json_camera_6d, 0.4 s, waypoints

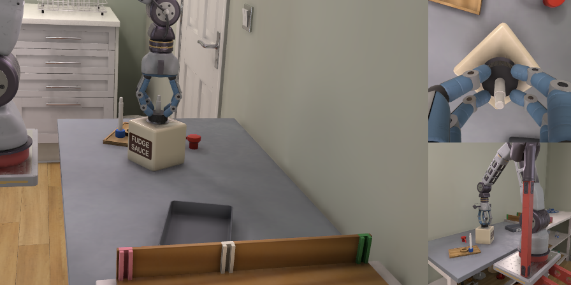R -142 -85 1602, -7 94 33, 99 4 11, 24, tips 20 -18 144, 18 22 145, -18 21 145, -18 -20 145. Camera 600, 7 -94 -33
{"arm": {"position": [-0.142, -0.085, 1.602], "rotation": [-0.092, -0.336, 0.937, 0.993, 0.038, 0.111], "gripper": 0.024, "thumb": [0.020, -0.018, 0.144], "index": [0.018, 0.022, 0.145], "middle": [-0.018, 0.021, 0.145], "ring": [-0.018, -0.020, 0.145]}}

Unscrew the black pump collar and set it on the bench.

{"arm": {"position": [-0.142, -0.080, 1.606], "rotation": [-0.838, -0.236, 0.491, 0.541, -0.245, 0.805], "gripper": 0.009, "thumb": [0.019, -0.003, 0.138], "index": [0.018, -0.006, 0.134], "middle": [-0.018, -0.006, 0.133], "ring": [-0.018, 0.007, 0.133]}}
